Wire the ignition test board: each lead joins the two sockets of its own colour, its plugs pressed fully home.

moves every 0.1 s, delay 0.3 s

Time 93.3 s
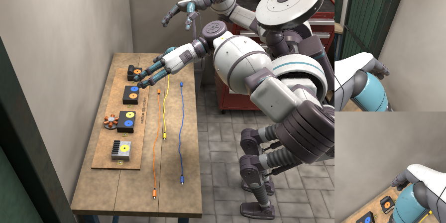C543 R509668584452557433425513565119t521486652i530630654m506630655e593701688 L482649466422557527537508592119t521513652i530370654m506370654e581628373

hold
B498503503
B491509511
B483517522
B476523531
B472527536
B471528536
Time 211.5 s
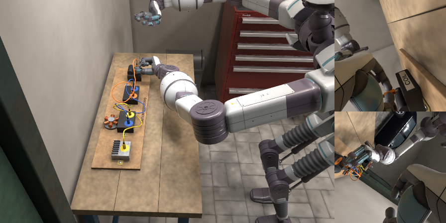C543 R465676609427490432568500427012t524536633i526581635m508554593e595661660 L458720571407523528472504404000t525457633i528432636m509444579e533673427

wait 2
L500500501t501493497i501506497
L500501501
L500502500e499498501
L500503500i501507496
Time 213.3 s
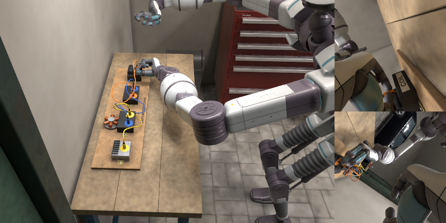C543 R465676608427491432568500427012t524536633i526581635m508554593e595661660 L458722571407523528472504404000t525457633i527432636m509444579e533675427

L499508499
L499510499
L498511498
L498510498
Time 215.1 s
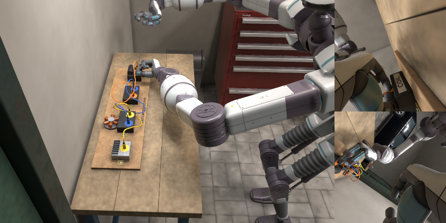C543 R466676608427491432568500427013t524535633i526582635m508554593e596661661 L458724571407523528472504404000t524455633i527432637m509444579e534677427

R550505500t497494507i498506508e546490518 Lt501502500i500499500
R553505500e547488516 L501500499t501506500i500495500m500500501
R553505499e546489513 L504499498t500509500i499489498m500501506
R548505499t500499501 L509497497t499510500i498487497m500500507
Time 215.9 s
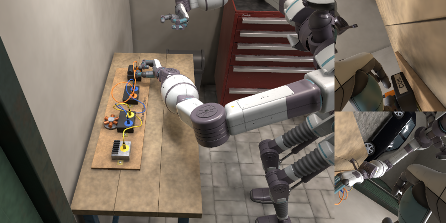C543 R502680607426491433567500426037t521518643i522598645m508554593e631655673 L460723570407523528472504404012t524465633i526420635m509445584e534676426

R502500500 L534474489t496510514i497491509m500500502
L534466491t498505508i498493508
L534464492
L535462495t501499498e499464493
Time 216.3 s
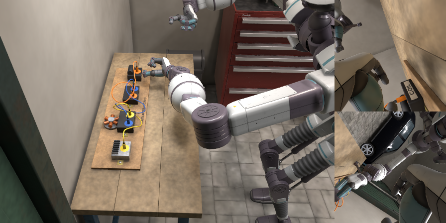C543 R511681607427491433568500426038t522518643i522598645m508554593e639653674 L472717567407523528472504404030t523478638i524408636m509446592e534670419

L535462496t501499498
L537463498t501499498
R500501500 L538465499
L534468499e500471502
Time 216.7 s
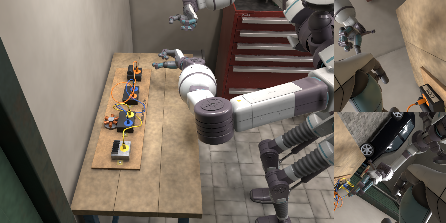C543 R511681607427491432568500427038t522518643i522598645m508554593e638653674 L488702563407523528472504404039t521483645i522401644m509446593e534656413

L529473500
L521481500
L513488500
L506494500
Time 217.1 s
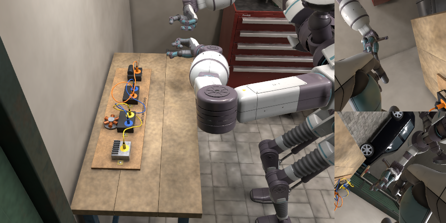C543 R511681607427491432568500427038t522518643i522598645m508554593e638653674 L503687562407523528472504404038t522482643i522401644m509446593e534644412

hold
hold
hold
hold
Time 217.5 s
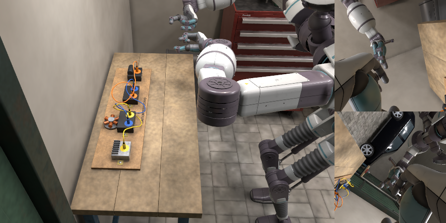C543 R511681607427491432568500427038t522518643i522598645m508554593e638653674 L510680562407523528472504404038t522482643i522401644m509446593e534639413

hold
hold
hold
hold
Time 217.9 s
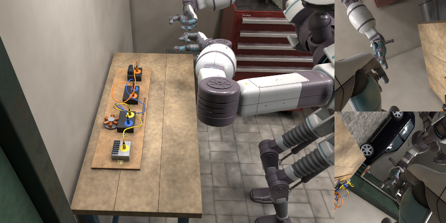C543 R511681607427491432568500427038t522518643i522598645m508554593e638653674 L510680562407523528472504404038t522482643i522401644m509446593e534639413

hold
hold
hold
hold
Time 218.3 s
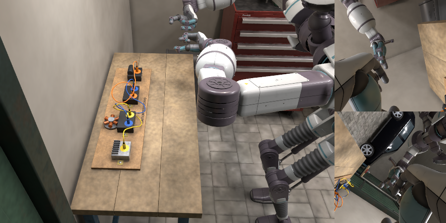C543 R511681607427491432568500427038t522518643i522598645m508554593e638653674 L510681562407523528472504404038t522482643i522401644m509446593e534639413

done
